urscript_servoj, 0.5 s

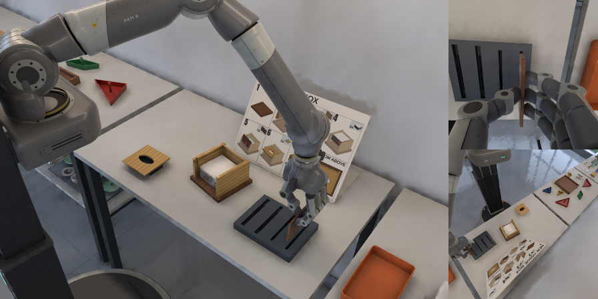R joints 21 69 -31 83 34 43 1, 521 -429 126, 1 -7 -100, 13 -99 7, 0, tips 0 -14 175, 30 8 178, 0 9 177, -30 9 177. Torso joints 927. Base. Camera -181 -874 974, 53 58 -62, 74 -68 0
servoj([0.3685, 1.2027, -0.5364, 1.4486, 0.5941, 0.7553, 0.0104])
rq_move(255)
set_thumb([0.000, -0.014, 0.175])
set_index([0.030, 0.008, 0.178])
set_middle([0.000, 0.009, 0.177])
set_ring([-0.030, 0.009, 0.177])
set_torso([0.927])
set_base([0.000, 0.000, 0.0000])

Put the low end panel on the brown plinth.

servoj([0.3024, 0.9986, -0.4892, 1.6781, 0.5373, 0.6783, -0.1526])
set_thumb([0.000, 0.013, 0.161])
set_index([0.030, -0.007, 0.170])
set_middle([0.000, -0.005, 0.171])
set_ring([-0.030, -0.004, 0.171])
set_base([0.000, 0.000, -0.0001])
